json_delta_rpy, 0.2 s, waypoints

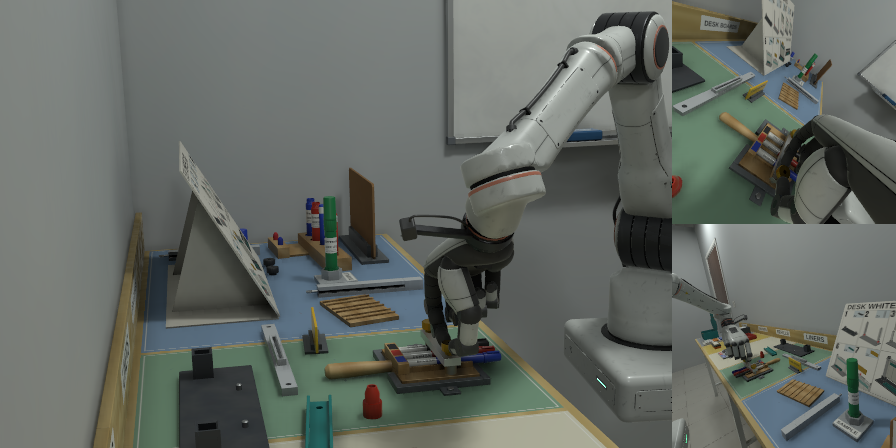R 464 289 45, 0 1 -100, 12 -99 -1, 7, tips 22 45 154, 28 85 157, 9 63 98, -14 59 88, -30 57 80. Base. Camera 683 1458 483, -5 -98 -21, -100 6 -3

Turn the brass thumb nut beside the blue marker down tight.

{"arm": {"position": {"x": 0.7, "y": 0.2, "z": -0.3}, "rotation": {"roll": 0.1, "pitch": 0.1, "yaw": 0.0}, "grip": 0.00, "thumb": {"thumb_x": 3.9, "thumb_y": 2.7, "thumb_z": -2.0}, "index": {"index_x": -2.0, "index_y": -2.2, "index_z": -2.0}, "middle": {"middle_x": 0.0, "middle_y": 0.0, "middle_z": -0.5}, "ring": {"ring_x": -0.1, "ring_y": 0.0, "ring_z": 0.0}, "little": {"little_x": -0.2, "little_y": 0.0, "little_z": 0.3}}, "base": {"forward": 0.0, "left": -0.1, "turn_left": 0.0}}
